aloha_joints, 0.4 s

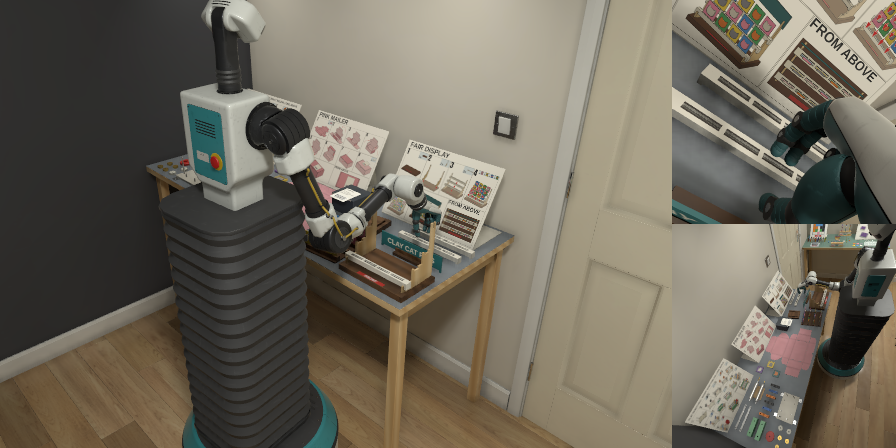R joints 12 12 95 8 -69 7, 509 -310 891, 0 0 -100, 100 -10 0, 33, tips 15 23 125, 24 71 126, 6 71 125, -10 40 66, -22 40 59. Torso joints 445. Base. Camera -944 -1170 1798, 67 57 -47, 65 -76 0
[0.202, 0.206, 1.657, 0.131, -1.212, 0.115, 0.34, 0.015, 0.023, 0.125, 0.024, 0.071, 0.126, 0.006, 0.071, 0.125, -0.010, 0.040, 0.066, -0.022, 0.040, 0.059, 0.445, 0.000, 0.000, 0.000]

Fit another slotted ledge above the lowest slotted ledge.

[0.341, 0.170, 1.348, 0.116, -1.043, 0.066, 0.34, 0.015, 0.023, 0.125, 0.024, 0.071, 0.126, 0.006, 0.071, 0.125, -0.010, 0.040, 0.065, -0.021, 0.039, 0.059, 0.445, 0.000, 0.000, 0.000]
